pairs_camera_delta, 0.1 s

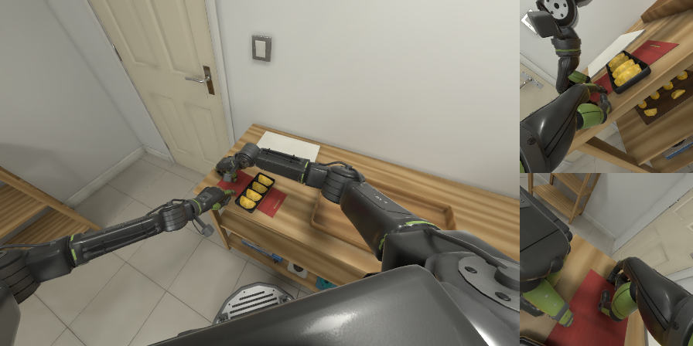R -140 27 751, -4 62 78, -86 -42 29, 8, tips 18 34 105, 17 68 109, 6 44 64, -10 41 58, -21 41 52. L -145 124 684, 16 41 90, -51 82 -28, 0, tips 32 -78 94, 29 -110 121, 5 -40 64, -10 -38 59, -22 -38 54. Base. Head -14 50. Camera 593, 0 -64 -77

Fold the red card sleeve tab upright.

R: position x=+2 y=+1 z=-2 rotation rx=+0.9 ry=-1.5 rz=+1.3 grip=-3 thumb thumb_x=+0 thumb_y=+0 thumb_z=+0 index index_x=+1 index_y=-6 index_z=-2 middle middle_x=+0 middle_y=+0 middle_z=+0 ring ring_x=-1 ring_y=+1 ring_z=-1 little little_x=+1 little_y=-1 little_z=+0 | L: position x=-4 y=+7 z=+6 rotation rx=-1.6 ry=-1.6 rz=+0.4 thumb thumb_x=+0 thumb_y=+0 thumb_z=+0 index index_x=-4 index_y=+13 index_z=+3 middle middle_x=+0 middle_y=+0 middle_z=+0 ring ring_x=+0 ring_y=+1 ring_z=+0 little little_x=+0 little_y=+0 little_z=+1 | base forward=+0 left=+0 turn_left=+0.0 | head pan=+0.1 tilt=+0.0
